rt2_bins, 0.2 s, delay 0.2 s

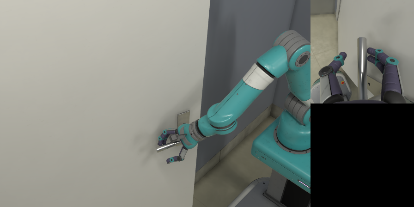R 464 -228 1005, 38 -59 -72, -31 -81 50, 43, tips 0 -41 124, 10 16 122, -10 17 122. Camera 1208 440 2224, -50 -48 -72, -69 73 0

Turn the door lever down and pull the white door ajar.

0 119 152 150 128 128 128 171 128 133 128 128 128 128 128 128 128
